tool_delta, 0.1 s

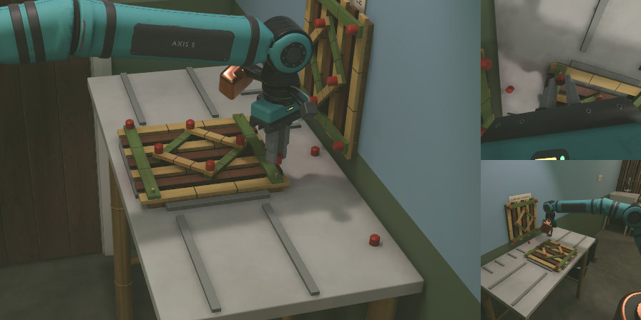R 99 775 1306, 0 100 1, -69 1 -72, 17. Camera 853, 2 52 85, 100 -4 0

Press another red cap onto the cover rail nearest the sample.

R499500510499500500484
